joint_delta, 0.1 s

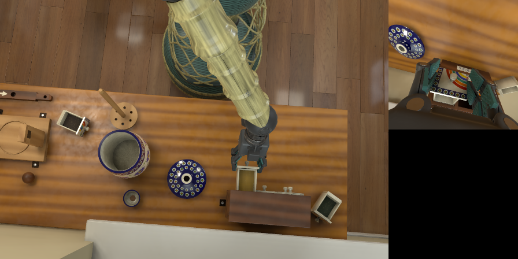R joints 141 -4 28 115 -81 -27 104, 716 16 150, 42 -6 -90, 14 99 0, 67. Torso joints 601. Base. Camera 793 -162 1291, -17 2 -99, 7 100 0

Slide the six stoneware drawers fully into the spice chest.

R484511500475506489475490 B500500500
